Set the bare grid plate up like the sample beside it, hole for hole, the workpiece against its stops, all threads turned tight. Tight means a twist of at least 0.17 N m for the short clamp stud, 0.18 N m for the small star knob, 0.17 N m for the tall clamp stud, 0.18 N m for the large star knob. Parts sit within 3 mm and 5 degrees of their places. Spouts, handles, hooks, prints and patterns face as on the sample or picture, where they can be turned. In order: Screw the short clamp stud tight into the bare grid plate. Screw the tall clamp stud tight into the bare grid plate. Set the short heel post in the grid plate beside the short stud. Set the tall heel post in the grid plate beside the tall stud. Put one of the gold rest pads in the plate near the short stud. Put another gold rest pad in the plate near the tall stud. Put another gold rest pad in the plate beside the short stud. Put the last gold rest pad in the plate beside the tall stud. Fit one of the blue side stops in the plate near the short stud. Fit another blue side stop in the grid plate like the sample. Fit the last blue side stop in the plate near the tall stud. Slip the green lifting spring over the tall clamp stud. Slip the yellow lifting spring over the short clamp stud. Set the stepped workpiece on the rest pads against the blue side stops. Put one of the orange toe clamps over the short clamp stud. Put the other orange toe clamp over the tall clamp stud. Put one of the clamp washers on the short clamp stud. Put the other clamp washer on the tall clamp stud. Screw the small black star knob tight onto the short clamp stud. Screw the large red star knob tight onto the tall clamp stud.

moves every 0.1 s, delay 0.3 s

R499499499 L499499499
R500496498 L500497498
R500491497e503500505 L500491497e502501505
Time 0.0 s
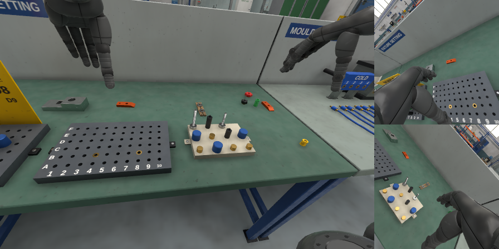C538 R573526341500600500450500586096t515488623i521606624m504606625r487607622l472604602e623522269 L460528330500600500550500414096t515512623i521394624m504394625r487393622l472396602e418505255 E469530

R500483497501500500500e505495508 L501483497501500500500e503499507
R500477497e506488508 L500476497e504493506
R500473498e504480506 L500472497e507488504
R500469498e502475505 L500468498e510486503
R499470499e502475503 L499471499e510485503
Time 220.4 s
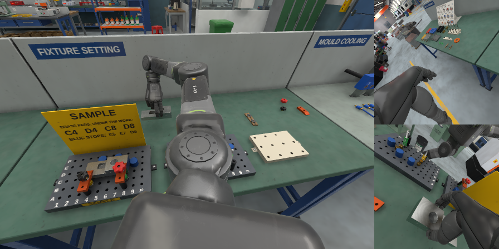C542 R467613404500600500512500401052t514512625i524579625m506579626r490543556l478542551e508554370 L387531211501600500599499483096t515512623i521394624m504394625r487393622l472396602e424520138 E420542

B443464450
B440463448
B439462447
B439462447
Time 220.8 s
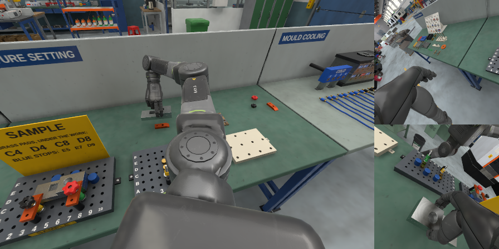C542 R466613404500600500512500401052t514512625i524579625m506579626r490543556l478542551e506554370 L386531210500600500599500483096t515512623i521394624m504394625r487393622l472396602e423520137 E420542

B441463449
B444465452
R499496497501500500500 B449468455
B454471460
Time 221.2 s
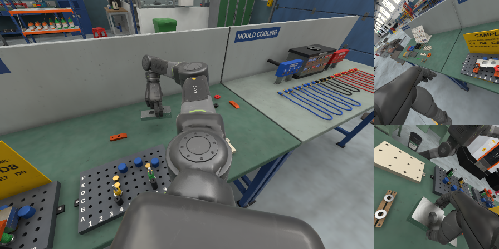C542 R466613404500600500512500401052t515512625i524579625m506579626r490543556l478542551e506554369 L386531210500600500599500483096t515512623i521394624m504394625r487393622l472396602e422520136 E420542

B461475465
B468479472
B476484478
B484489486
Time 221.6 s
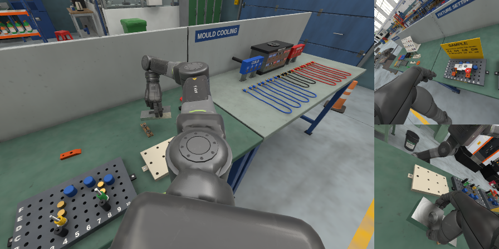C542 R465613403500600500512500401052t515512625i524579625m506579626r490543556l478542551e505554369 L386530210500600500599500483096t515512623i521394624m504394625r487393622l472396602e421521136 E420542

B492495493
hold
hold
hold
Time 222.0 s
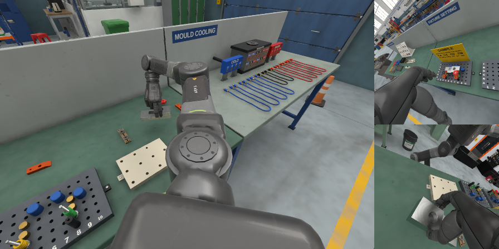C542 R465612403499600500512500401052t515512625i524579625m506579626r490543556l478542551e505554369 L385530210500600500599500483096t515512623i521394624m504394625r487393622l472396602e421521136 E420542

hold
hold
hold
hold
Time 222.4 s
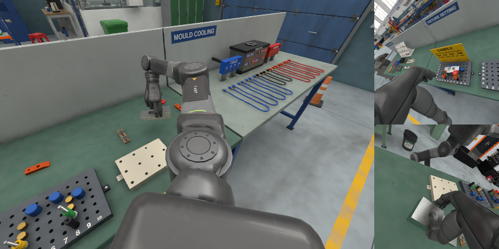C542 R466612404500600500512500401052t514512625i524579625m506579626r490543556l478542551e507554370 L386531210500600500599500483096t515512623i521394624m504394625r487393622l472396602e423521137 E420542

hold
E501500
E514503
E541509
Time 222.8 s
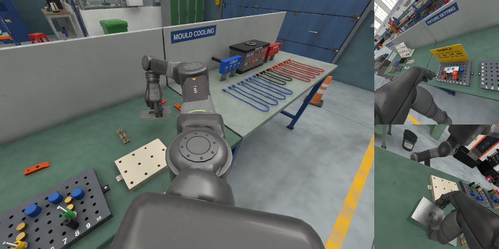C542 R466613404500600500512500401052t515512625i524579625m506579626r490543556l478542551e506554369 L386531210500600500599500483096t515512623i521394624m504394625r487393622l472396602e422520137 E420542

E576517
E606523
E621527
E619526
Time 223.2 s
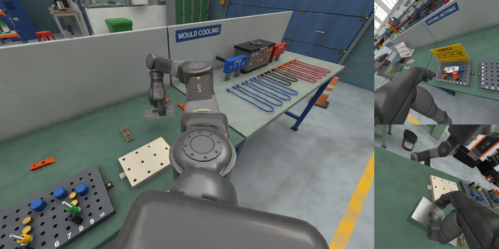C543 R474612406500600500507500400052t514512625i524579625m506579626r490543556l478542551e513554369 L385531216500600500598500478096t515512623i521394624m504394625r487393622l472396602e417520141 E423543

E599522
E564514
hold
hold
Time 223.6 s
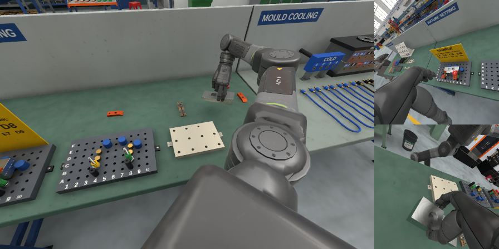C549 R553611400500600500462500407052t514512625i524579625m506579626r490543556l478542551e572552351 L389529270500600500578500437096t515512623i521394624m504394625r487393622l472396602e385518188 E449548

hold
hold
hold
hold
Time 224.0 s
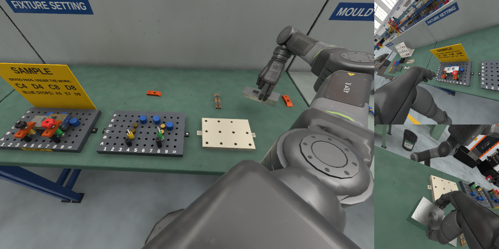C552 R588610385500600500443500418052t515512625i524579625m506579626r490543556l478542551e595552333 L399528294500600500562500422096t515512623i521394624m504394625r487393622l472396602e378518215 E462551

R490499496
R480501494
R465504491500499500500t505543487
R456505489
R449505488500498500500
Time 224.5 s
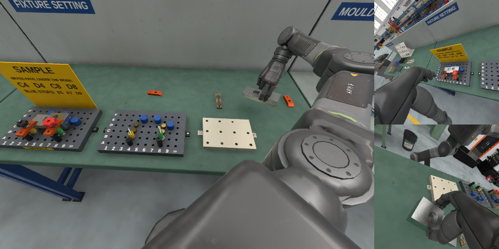C552 R587610384500600500443500418052t515512625i524579625m506579626r490543556l478542551e596552332 L400528294500600500562500421096t515512623i521394624m504394625r487393622l472396602e377518215 E462551

R447503487500498501500
R446501487500497501500
R445500487500497501500
R446499487500497501500
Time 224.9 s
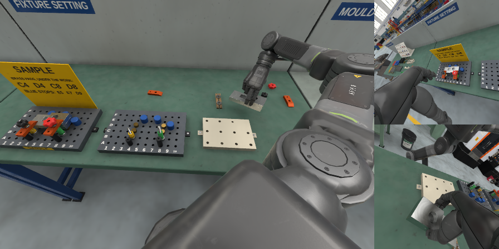C552 R570614380501600500445501417052t516512625i524579625m506579626r490543555l478542551e597552331 L400528294500600500562500421096t515512623i521394624m504394625r487393622l472396602e378518215 E462551

R446497487500497501500
R447495487500497500500
R446494487500496500500e481498516
R446492487501496501500
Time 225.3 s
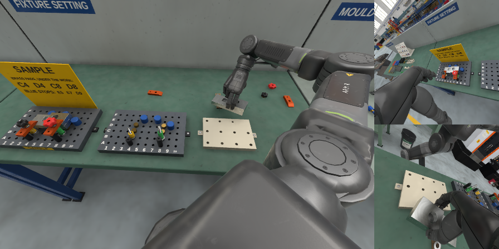C552 R549615375500600500448500415052t516512625i524579625m506579626r490543555l478542551e595552333 L400528294500600500562500421096t515512623i521394624m504394625r487393622l472396602e378518215 E462551

R446490487501496501500
R447490486500495501500
R448489486500494500500
R447487486500493500500
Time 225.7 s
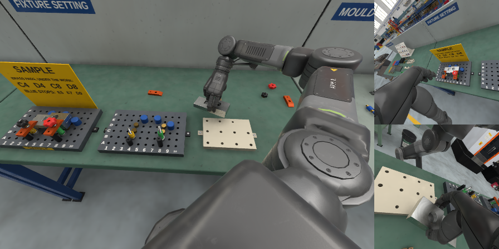C552 R528613371500600500452500412052t516512625i524579625m506579626r490543555l478542551e588552339 L400528294500600500562500421096t515512623i521394624m504394625r487393622l472396602e378518215 E462551

R447486486500493500500t502543487m500479493e463497518
R448486486500492501500e462496516 L500499498
R448486486501491501500e459496515
R448486484501489501500e456497513
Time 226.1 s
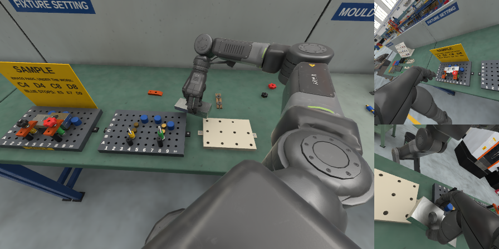C552 R510611367501600500459500409052t516512625i524579625m506579626r490543555l478542551e576553346 L400528294500600500562500421096t515512623i521394624m504394625r487393622l472396602e378518215 E462551

R449488481500488500500e453497511
R451489477500487500500e450497509
R453492474500486500500e453498505
R457493473500488501500e456499503
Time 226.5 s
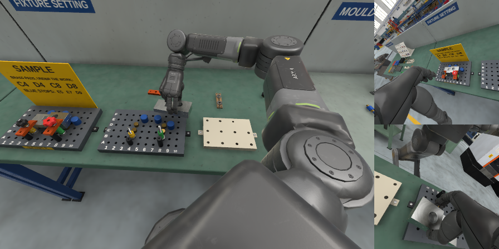C552 R489606361500600500470500404051t515512625i524579625m507579626r490543555l478542551e560551352 L400528294500600500562500421096t515512623i521394624m504394625r487393622l472396602e378517216 E462551

R463495474500491501500e462499501
R475502480500495501500e474502500
R486506488501497501500
R496506495
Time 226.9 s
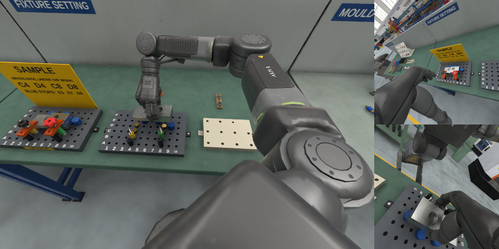C552 R469604351500600500489500401051t514512625i524579625m507579626r490543555l478542551e542551354 L400528294500600500562500421096t515512623i521394624m504394625r487393622l472396602e379517215 E462551

hold
R500497499t505543487
R500497499
R500497499
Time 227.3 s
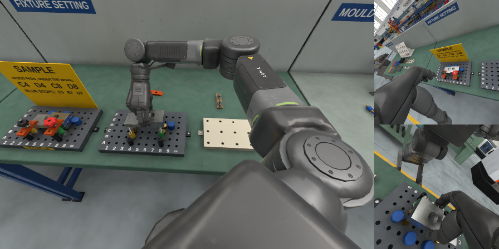C552 R464607347500600500493500400051t514512625i524579625m507579626r490543555l478542551e535552354 L400528294500600500562500421096t515512623i521394624m504394625r487393622l472396602e379517216 E462551

hold
hold
R502497499
hold
R502497499
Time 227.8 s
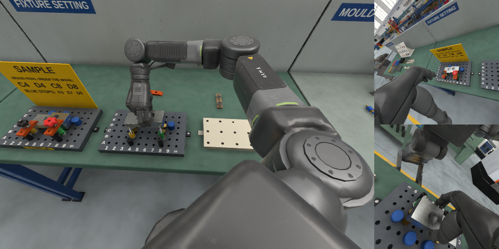C552 R464607347500600500493500400051t515512625i524579625m507579626r490543555l478542551e535552354 L400528294500600500562500421096t515512623i521394624m504394625r487393622l472396602e379517216 E462551

hold
hold
hold
R500498499500501500500
R500499500
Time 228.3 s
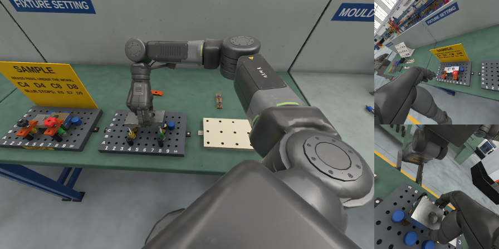C552 R464607347500600500493500400051t515512625i524579625m507579626r490543555l478542551e536552354 L400528294500600500562500421096t515512623i521394624m504394625r487393622l472396602e379517216 E462551

R500501500500501500500
R500501500500501500500
R500502499
R500501499
R500502499
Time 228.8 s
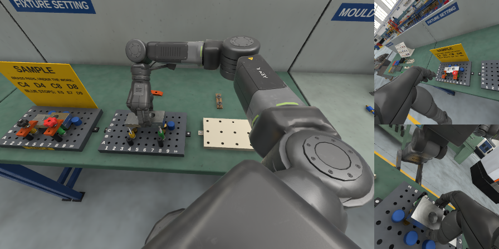C552 R464608348500600500492500400051t515512625i524579625m507579626r490543555l478542551e536553354 L400528294500600500562500421096t515512623i521394624m504394625r487393622l472396602e379517216 E462551

R501502499
R501504499
R501504499
R501504499
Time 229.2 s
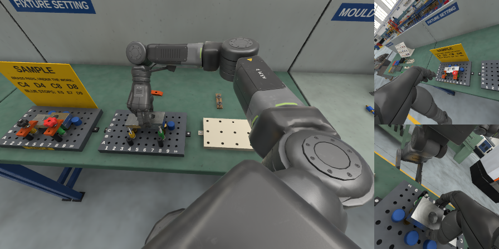C552 R464610348500600500491500400051t515512625i524579625m507579626r490543555l478542551e535554354 L400528294500600500562500421096t515512623i521394624m504394625r487393622l472396602e379517216 E462551

R500503499
R500503499
R500503499
R501503499
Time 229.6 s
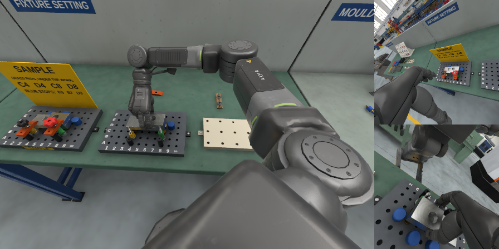C552 R464612348500600500491500400051t515512625i524579625m507579626r490543555l478542551e535555354 L400528294500600500562500421096t515512623i521394624m504394625r487393622l472396602e379517215 E462551

R501503498
R501503498
R500503499
R500503499
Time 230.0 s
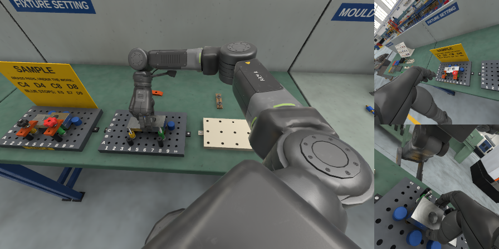C552 R464615348500600500491500400051t515512625i524579625m507579626r490543555l478542551e535556354 L400528294500600500562500421096t515512623i521394624m504394625r487393622l472396602e379517216 E462551

R500503499
R501502499
hold
hold
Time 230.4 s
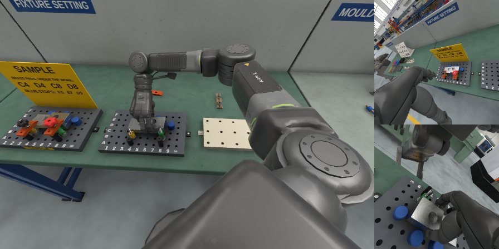C552 R464617348500600500491500400051t515512625i524579625m507579626r490543555l478542551e535557354 L400528294500600500562500421096t515512623i521394624m504394625r487393622l472396602e379517216 E462551

hold
R502497500
R504497501
R505497502t505543486
R505497502
